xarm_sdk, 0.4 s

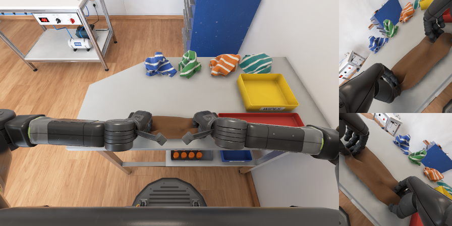R 337 -114 18, -2 0 -100, 98 21 -2, 26, tips 15 27 125, 21 67 125, 4 68 125, -13 66 122, -28 67 110. L 342 88 14, 1 -1 -100, -98 21 -1, 3, tips 16 -37 123, 21 -54 125, 4 -56 124, -13 -51 122, -28 -53 109. Base. Head 0 55. Camera 88 0 553, 53 0 -85, 0 -100 0
right.set_servo_cartesian([337.0, -113.8, 18.1, -178.9, 0.0, 102.2])
right.set_gripper_position(226)
right.move_thumb(15.2, 27.0, 124.6)
right.move_index(20.6, 66.9, 125.4)
right.move_middle(4.1, 68.2, 125.4)
right.move_ring(-12.7, 65.6, 122.0)
right.move_little(-28.2, 67.3, 110.0)
left.set_servo_cartesian([342.4, 87.6, 14.3, -179.2, -0.1, -102.0])
left.set_gripper_position(24)
left.move_thumb(15.6, -37.1, 122.9)
left.move_index(20.6, -53.8, 124.6)
left.move_middle(4.1, -55.9, 124.4)
left.move_ring(-12.7, -51.3, 122.1)
left.move_little(-28.0, -53.0, 109.3)
base.move(0.0, 0.0, 0.0)
head.move(0.1, 55.0)

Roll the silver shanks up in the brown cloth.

right.set_servo_cartesian([329.9, -114.4, 25.9, -174.2, -0.1, 102.1])
right.set_gripper_position(360)
right.move_thumb(15.2, 18.9, 123.9)
right.move_index(20.6, 74.9, 125.4)
right.move_middle(4.1, 74.1, 124.9)
right.move_ring(-12.7, 74.6, 122.0)
right.move_little(-27.5, 76.6, 109.5)
left.set_servo_cartesian([341.5, 88.1, 12.1, -179.5, -0.1, -102.0])
left.set_gripper_position(38)
left.move_thumb(15.7, -35.9, 123.6)
left.move_index(20.6, -54.3, 125.4)
left.move_middle(4.1, -56.2, 125.3)
left.move_ring(-12.7, -50.3, 122.1)
left.move_little(-27.9, -51.9, 109.3)
base.move(-0.1, 0.0, 0.0)
head.move(0.1, 54.9)
